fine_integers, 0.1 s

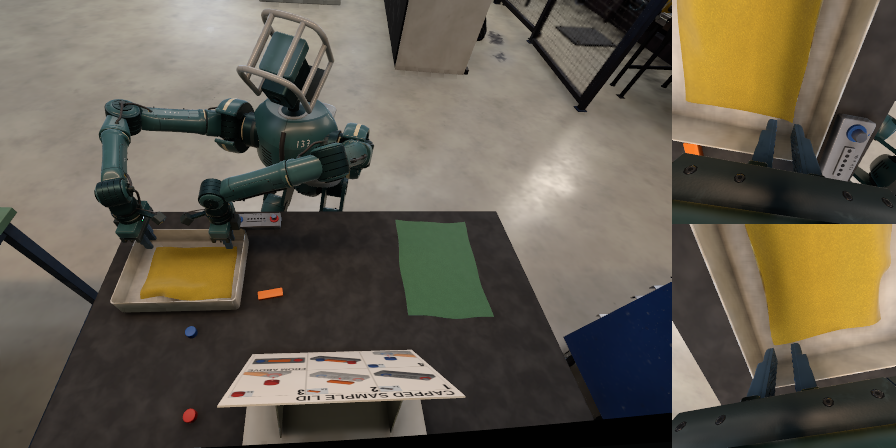R 497 -292 71, -1 0 -100, 95 30 -1, 20. L 430 -71 70, 0 -1 -100, -96 -30 0, 20. Base. Camera 874 329 863, -60 -11 -79, -25 97 6
49727,-29199,7082,-18551,-25308,61,1961,42988,-7150,6963,25225,-18594,50,1962,0,0,0

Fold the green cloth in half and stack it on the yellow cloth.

49408,-27757,10182,-18880,-25063,61,1961,43310,-5684,10163,24897,-19031,48,1962,-7,-5,-1
